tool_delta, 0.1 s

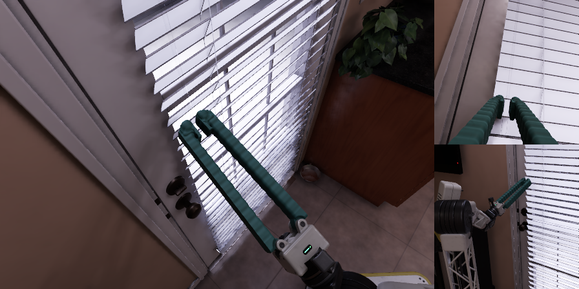R -76 371 315, -60 -35 72, 77 0 64, 12. Camera 1630, -8 80 59, 99 10 0

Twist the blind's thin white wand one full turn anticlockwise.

R501503501511499505495
